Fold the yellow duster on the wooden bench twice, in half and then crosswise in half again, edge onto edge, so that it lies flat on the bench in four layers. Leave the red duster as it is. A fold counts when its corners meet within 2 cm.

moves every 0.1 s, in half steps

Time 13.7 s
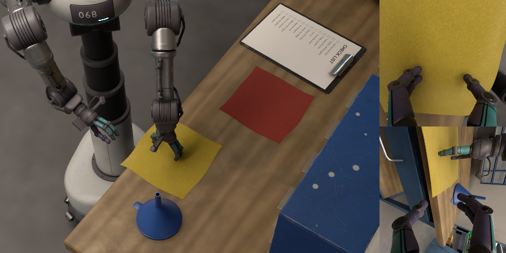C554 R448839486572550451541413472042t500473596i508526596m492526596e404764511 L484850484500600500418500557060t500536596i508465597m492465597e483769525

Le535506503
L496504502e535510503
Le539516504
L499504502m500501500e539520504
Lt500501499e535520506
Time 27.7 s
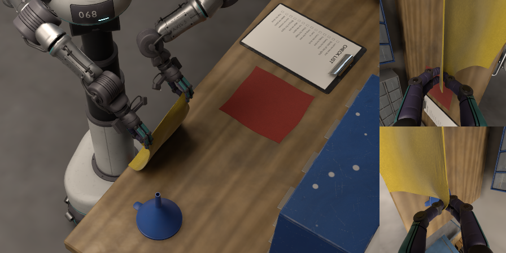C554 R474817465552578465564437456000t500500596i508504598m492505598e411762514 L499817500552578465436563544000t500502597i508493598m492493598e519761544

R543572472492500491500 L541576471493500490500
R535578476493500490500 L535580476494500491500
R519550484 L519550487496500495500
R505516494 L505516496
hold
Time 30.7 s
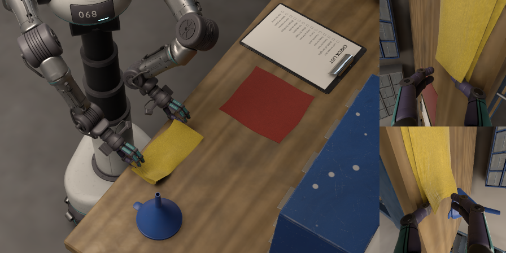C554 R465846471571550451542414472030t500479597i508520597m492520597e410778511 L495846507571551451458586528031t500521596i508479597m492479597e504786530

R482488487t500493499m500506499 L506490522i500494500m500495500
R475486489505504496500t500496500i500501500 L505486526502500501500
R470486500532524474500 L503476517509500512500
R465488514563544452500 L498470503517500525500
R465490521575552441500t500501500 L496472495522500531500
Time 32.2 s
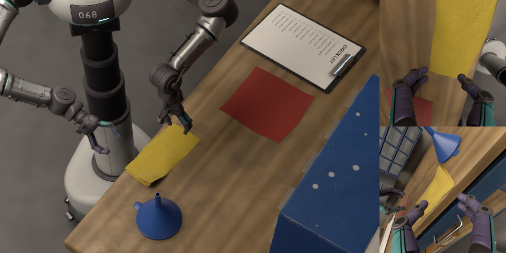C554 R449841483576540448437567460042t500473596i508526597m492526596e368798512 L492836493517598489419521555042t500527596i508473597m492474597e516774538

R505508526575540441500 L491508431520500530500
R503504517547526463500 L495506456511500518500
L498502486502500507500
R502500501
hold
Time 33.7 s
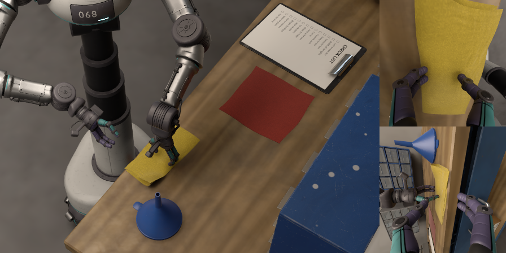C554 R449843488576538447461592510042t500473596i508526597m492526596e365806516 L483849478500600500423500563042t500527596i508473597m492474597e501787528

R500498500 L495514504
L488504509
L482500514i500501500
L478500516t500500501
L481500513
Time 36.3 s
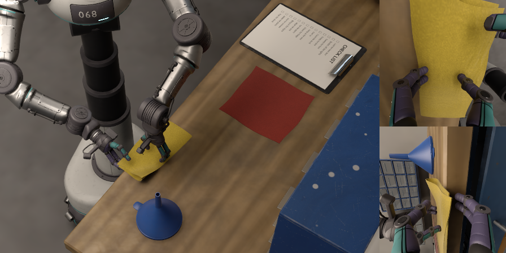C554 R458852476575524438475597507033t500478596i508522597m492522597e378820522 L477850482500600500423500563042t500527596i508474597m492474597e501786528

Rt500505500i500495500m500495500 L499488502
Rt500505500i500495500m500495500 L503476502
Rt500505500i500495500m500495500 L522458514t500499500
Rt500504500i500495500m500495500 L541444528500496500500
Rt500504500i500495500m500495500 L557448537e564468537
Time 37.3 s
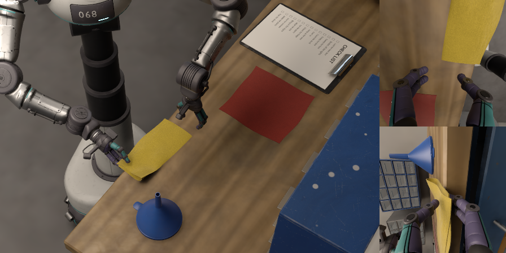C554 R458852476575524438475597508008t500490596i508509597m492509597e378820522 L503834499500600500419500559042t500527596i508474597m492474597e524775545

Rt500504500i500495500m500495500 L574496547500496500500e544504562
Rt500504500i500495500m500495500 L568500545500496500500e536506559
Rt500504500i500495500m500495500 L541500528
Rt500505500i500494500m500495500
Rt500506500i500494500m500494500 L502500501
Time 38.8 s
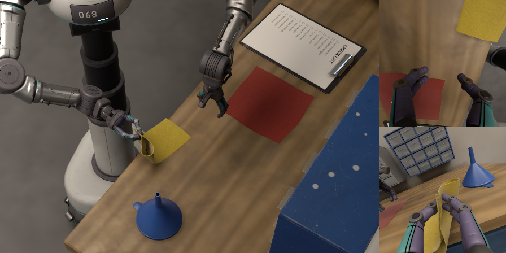C554 R466835486577504436438530427000t500493598i508504599m492504598e383809513 L515834506500600500418500557042t500527596i508474597m492474597e532776557

R544486552423496558500e550488492
R544496552428496564500
R530502537449498552500
R513502517478500523500
hold
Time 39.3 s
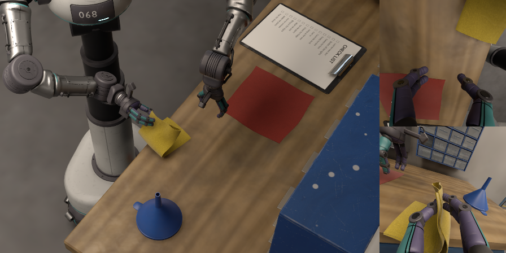C554 R475834497577504436442462428000t500493598i508504599m492504598e394806512 L515834506500600500418500557042t500527596i508474597m492474597e532776557

R500498500500500500500
hold
R500500500
hold
hold
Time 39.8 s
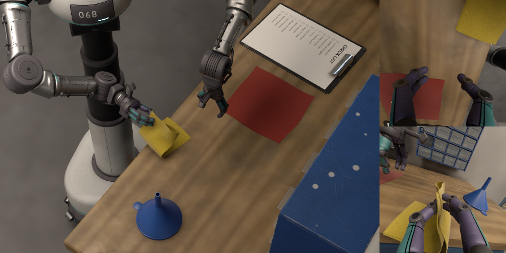C554 R475834497577504436442463427000t500493598i508504599m492504598e394806512 L515834506500600500418500557042t500527596i508474597m492474597e532776557

hold
hold
hold
R516510522465498527500
R531522542435496554500
R532530544439490577500
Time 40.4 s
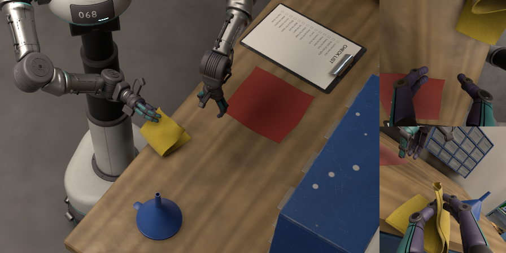C554 R479837502577506437459429442000t500493598i508504599m492504598e401805513 L515834506500600500418500557042t500527596i508474597m492474597e532776557

R525536533454486590500
R516536522465482588500e549452501
R511532513476482577500
R505526506491486556500
R500518503502492534500
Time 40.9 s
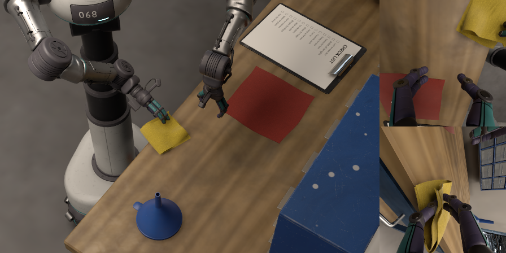C554 R482847507569543443523411460000t500493598i508504599m492504598e413793513 L515834506500600500418500557042t500527596i508474597m492474597e532776557

R499508502504496515500
hold
R500500500
hold
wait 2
L470498483500464500500t500503500i500496500m500496500
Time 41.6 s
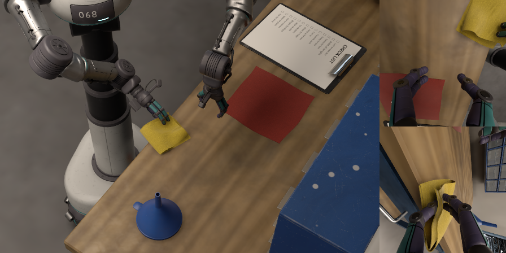C554 R482847507568547444527413460000t500493598i508504599m492504598e414791513 L514834506500600500416500554042t500527596i508474597m492474597e532776557

L441496469500430500500t500507500i500493500m500493500
L428500462500420500500t500508500i500492500m500492500
L430506464500418500500i500494500e463502448
L432516467500416500500e459510448
L434528469500416500500e455510450
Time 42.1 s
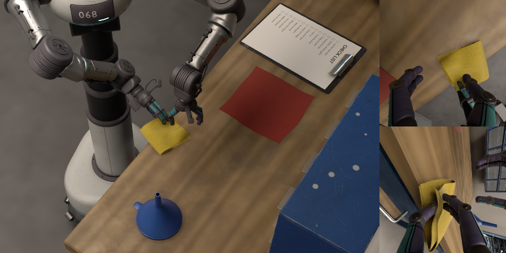C554 R482847507568547444527413460000t500493598i508504599m492504598e414791513 L497836497500600500401500488057t500535596i508466597m492466597e522775543

L441542472500418500500e456518455
L453550476500424500500e460528463
L473546485500452500500
L492536497
L500524500
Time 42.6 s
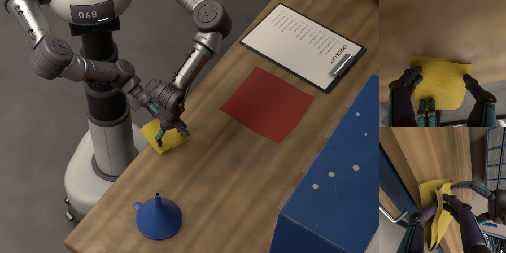C554 R482847507568547444527413460000t500493598i508504599m492504598e414791513 L487847492500600500420500440058t500535596i508466597m492466597e513781535

L500518500
L500510500
hold
hold
R500496500t500515492i500488493m500490495
R500494500t500498499i500505499m500506500 Lt500501500
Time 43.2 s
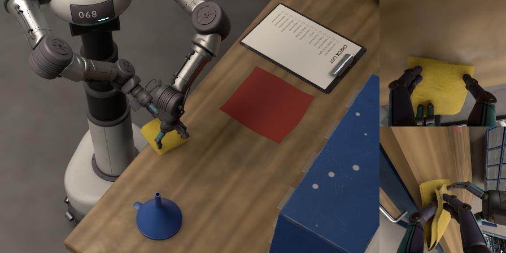C554 R482847507568547444527413460000t500493598i508504599m492504598e414791513 L487849492500600500420500440058t500535596i508466597m492465597e513782534

R499494502t500478499i500525499m500525500
R494494505t500471499i500531498m500531499
R487494511t500473498i500528498m500528498
R482496514t500482498i500516498m500516498
R476494519t500485498
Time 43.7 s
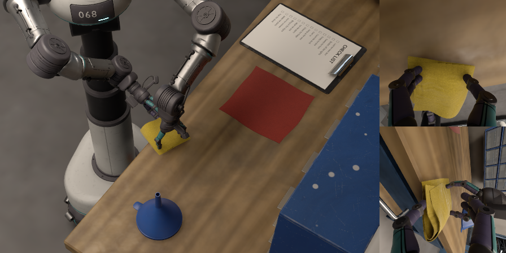C554 R480846509568547444527413460054t500468596i508533597m492533597e413790513 L487849492500600500420500440059t500536596i508466597m492465597e513782534

R467488521t500493499m500502500 L503502500
R459482519t500499500 L511502495
R453476517t500502501 L518502489
R448466509 L527502483
R445460497e455466484 L533502479
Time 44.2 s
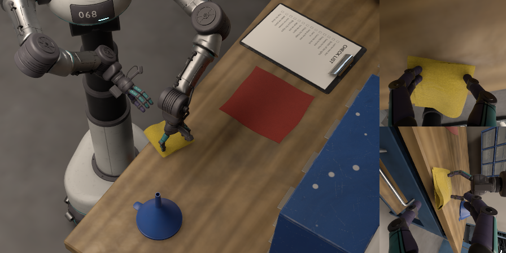C554 R468840513568547444527413460061t500463596i508535597m492535597e406785509 L491849490500600500420500440059t500536596i508466597m492465597e513783534

R443458486t500501500e443464486 L537502477
R445456480e441454489 L535502476
R453462476e445456494 L531502478
R466472475e454468498 L525502486
R482484484e474482501 L515502493
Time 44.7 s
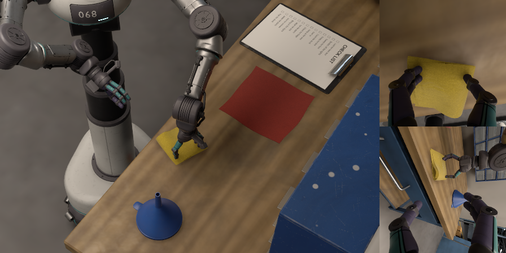C554 R455830508568547444527412460060t500464596i508535597m492535597e391774507 L499849484500600500420500440059t500536596i508466597m492465597e511785534

Re490496500 Lt500499500
hold
hold
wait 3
R502502501
hold
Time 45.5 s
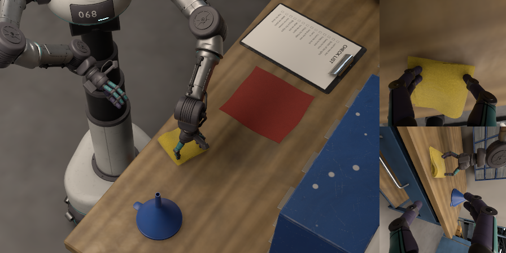C554 R454829507568547444527413460060t500464596i508535597m492535597e390773507 L499849484500600500420500440059t500535596i508466597m492465597e511785533

R501500498
hold
hold
L500486500
L496470505
L487462521499502502500
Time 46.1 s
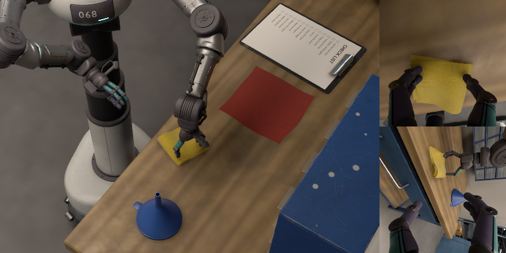C554 R455829507568547444527413460060t500464596i508535597m492535597e390773507 L499846484500600500420500440058t500535596i508466597m492465597e512783534

L477462538500504500500
L469476549500506500500e528476523
L466494550500508500500e523492519
L476510537
L486522522500502500500
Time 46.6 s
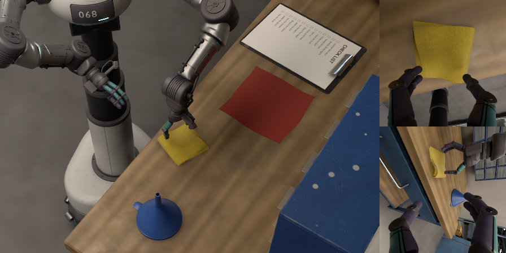C554 R454829507568547444527413460060t500464596i508535597m492535597e390773507 L492842495500600500417500444058t500535596i508466597m492465597e518778539

L493528510
L498528503
L500524500
L500518500
L500512500
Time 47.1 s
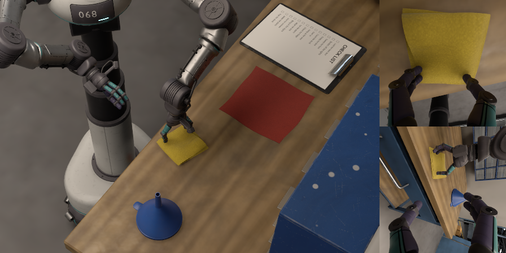C554 R454829507568547444527413460060t500464596i508535597m492535597e390773507 L491849496500600500417500444058t500535596i508466597m492465597e518781538

Lt500501500
hold
R500500500
L499500502
L499486502
L502466501
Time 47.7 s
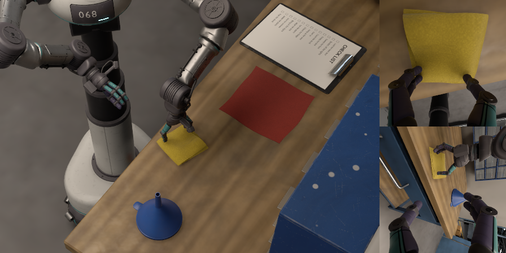C554 R454829507568547444527413460060t500464596i508535597m492535597e390774507 L491847496500600500417500444059t500536596i508465597m492465597e518780538

L505438504
L511418513e523460527
L522416524e530464537
L533422536e536468549
L543434546
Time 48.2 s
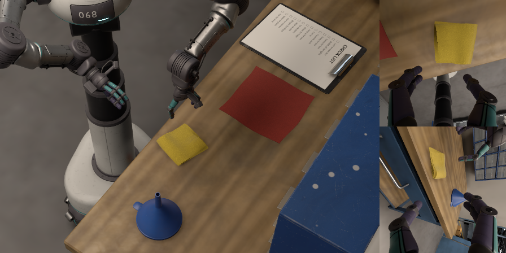C554 R454829507568547444527413460060t500464596i508535597m492535597e390774507 L497826502500600500417500444059t500536596i508465597m492465597e524771547

L550444554
L555456560
L553468559
L533482536
L512494511
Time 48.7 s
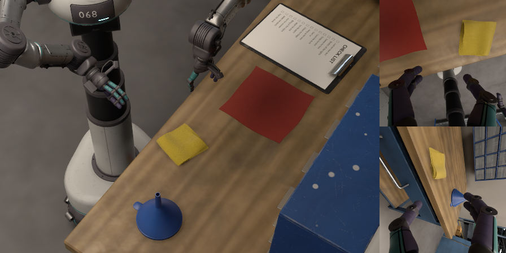C554 R455829507568547444527413460060t500464596i508535597m492535597e390774507 L509818515500600500417500444059t500536596i508465597m492465597e534769564

hold
hold
hold
hold
hold
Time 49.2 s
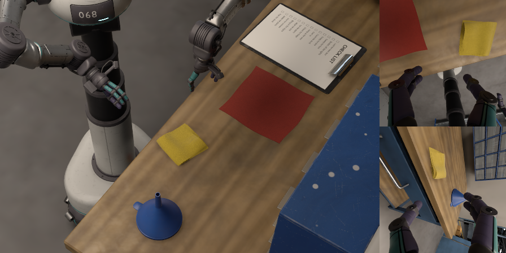C554 R454829507568547444527413460060t500464596i508535597m492535597e390774507 L509818515500600500417500444059t500536596i508465597m492465597e534769564

hold
hold
hold
hold
hold
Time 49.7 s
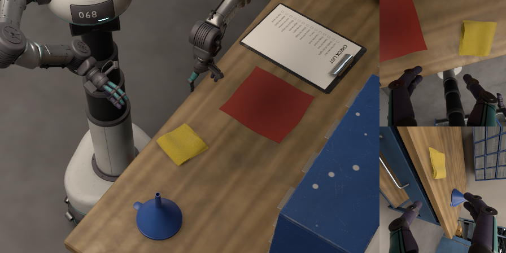C554 R454829507568547444527413460060t500464596i508535597m492535597e390774507 L509818515500600500417500444059t500536596i508465597m492465597e534769564

done
